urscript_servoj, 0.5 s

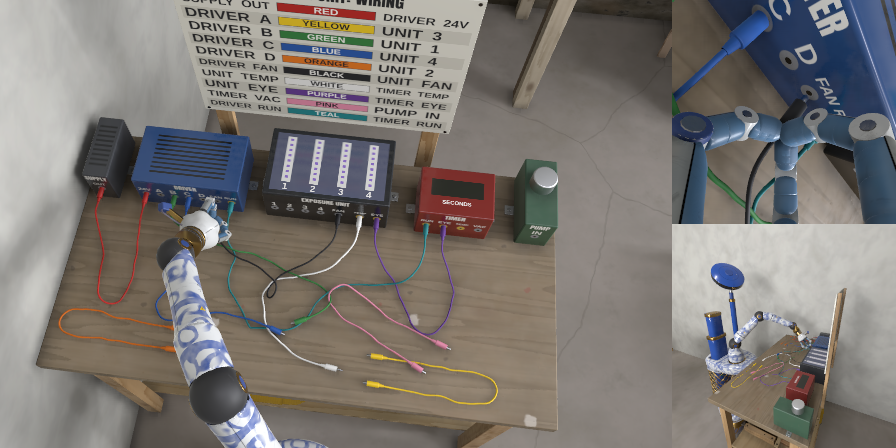R joints -46 39 -17 76 -30 34 121, 679 304 53, 70 -5 -72, 29 -89 35, 1, tips 0 -10 133, 5 2 130, -7 6 133. Torso joints 368. Base. Camera 46 -51 1478, 41 4 -91, 12 -99 0
servoj([-0.8030, 0.6745, -0.2941, 1.3327, -0.5258, 0.5994, 2.1091])
rq_move(253)
set_thumb([0.000, -0.010, 0.133])
set_index([0.005, 0.002, 0.130])
set_middle([-0.007, 0.006, 0.133])
set_torso([0.368])
set_base([0.000, 0.000, 0.0000])

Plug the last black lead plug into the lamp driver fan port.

servoj([-0.7740, 0.7005, -0.2811, 1.2955, -0.5117, 0.5991, 2.0835])
rq_move(255)
set_thumb([0.000, -0.004, 0.129])
set_index([0.000, 0.000, 0.126])
set_middle([0.002, -0.001, 0.126])
